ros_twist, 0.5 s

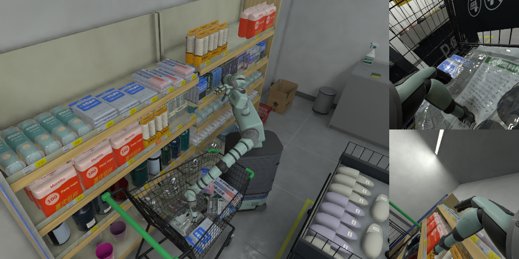R 392 240 1393, 63 44 -64, 53 37 76, 81, tips 13 -10 103, 18 89 104, 3 90 105. L 594 591 592, 22 11 -97, 44 -90 0, 49, tips 14 8 104, 19 -51 104, 4 -56 105. Camera 750 1643 2261, -11 -78 -62, -99 12 3

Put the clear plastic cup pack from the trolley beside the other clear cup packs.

right_twist: {linear: {x: 0.000, y: 0.001, z: 0.000}, angular: {x: 0.00, y: 0.00, z: 0.00}}
right_gripper: {position: 0.081}
right_thumb: {thumb_x: 0.000, thumb_y: 0.000, thumb_z: 0.000}
right_index: {index_x: 0.000, index_y: 0.000, index_z: 0.000}
right_middle: {middle_x: 0.000, middle_y: 0.000, middle_z: 0.000}
left_twist: {linear: {x: -0.015, y: 0.021, z: 0.036}, angular: {x: -0.03, y: -0.03, z: 0.01}}
left_gripper: {position: 0.025}
left_thumb: {thumb_x: 0.000, thumb_y: 0.000, thumb_z: 0.000}
left_index: {index_x: 0.000, index_y: 0.000, index_z: 0.000}
left_middle: {middle_x: 0.000, middle_y: 0.000, middle_z: 0.000}
